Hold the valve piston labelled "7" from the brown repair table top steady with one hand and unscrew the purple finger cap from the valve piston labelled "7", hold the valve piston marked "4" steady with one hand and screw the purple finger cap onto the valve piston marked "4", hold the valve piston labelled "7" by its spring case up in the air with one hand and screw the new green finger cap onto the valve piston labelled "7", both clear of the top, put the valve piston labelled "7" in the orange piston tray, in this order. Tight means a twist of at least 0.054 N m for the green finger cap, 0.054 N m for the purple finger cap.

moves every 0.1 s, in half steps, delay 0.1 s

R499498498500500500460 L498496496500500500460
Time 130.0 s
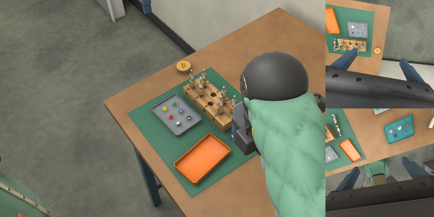C551 R529647328500600500545500411110e529612204 L471636452500600500455500589110e352603491

R499502503500500500460 L500498496499508498460
R500510513500500500460 L503502494498520496460
R502526530503502501460 L509508491498540492460
R506542549503504501466 L516512487498562488460e512520510
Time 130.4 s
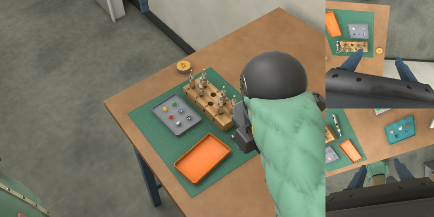C551 R530650332500600500544501410054e531613207 L472637451503600499470502595067e352605492

R507554564503504501500 L520516483498578483460e510524511
R508558575503504501500 L523518479497588481479e511530512
R508564579504504500500 L523520479500594478500e509536513
R509564577504504500500 L523518479503594476500e509534513
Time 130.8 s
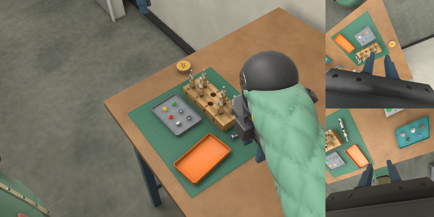C551 R532663348499600502541502409036e537616221 L477642447514599492534503594026e353611494

R509564577504504500500 L522516477507592474500e511534512
R509562577504504500500 L522518477510592472500e510532511
R510562574504504500500 L523518479512590471500e507530510
R509564577504504500500 L524516476515592467500e507532510
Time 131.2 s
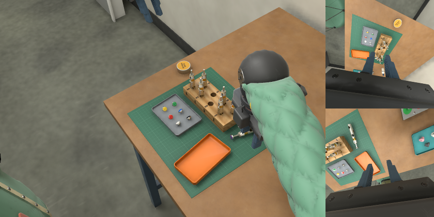C551 R534678365498600504539504408036e542620236 L482646443525596484585486551026e353618496

R509564577504504500500 L525518478518590466500e507532510
R509562577504504500500 L523518479521586466500e507532510
R509564577504506503500 L522516477522586464500e507534510
R510564574504506503500 L523516479525584462500e506530508
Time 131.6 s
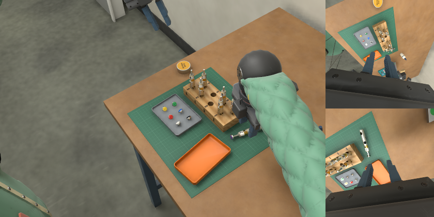C551 R537692382497600506535507407036e545627253 L487651439536590477590460485026e353625498

R509560563504504500500 L523516479529582460500e506530508
R506558551 L522516477530582459500e508532507
R505546531 L522516477534582457500e504528507
R502530512 L521516480536578456500
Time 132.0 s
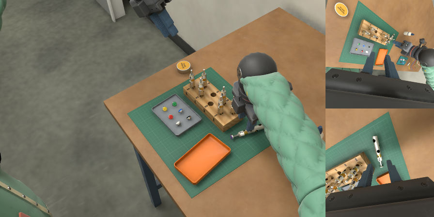C551 R538705394497600507534508406036e547633264 L493656435547583471547448429026e352631500

R500512500 L521514480534572457500
L519514481533564460500
L516510483527552465500
L510504488517532477500e505508502
